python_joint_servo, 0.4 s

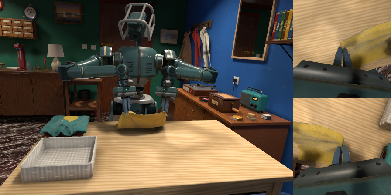R joints 77 38 -80 116 -113 86 -133, 445 -92 930, 28 11 -95, 49 -87 4, 6. L joints 76 40 -80 117 -113 86 -133, 444 105 931, 28 -11 -95, -47 -88 -4, 6. Torso joints 381. Base. Camera 1381 -162 1229, -96 17 -23, 16 99 5
right.servo_j([1.339, 0.657, -1.403, 2.028, -1.977, 1.497, -2.317])
right.gripper.move(0.006)
left.servo_j([1.335, 0.694, -1.392, 2.043, -1.966, 1.500, -2.319])
left.gripper.move(0.006)
torso.move(0.381)
base.move(0.000, 0.000, 0.000)

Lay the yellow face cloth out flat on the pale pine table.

right.servo_j([1.317, 0.595, -1.430, 1.848, -1.962, 1.462, -2.423])
right.gripper.move(0.007)
left.servo_j([1.313, 0.630, -1.419, 1.861, -1.951, 1.469, -2.427])
left.gripper.move(0.007)
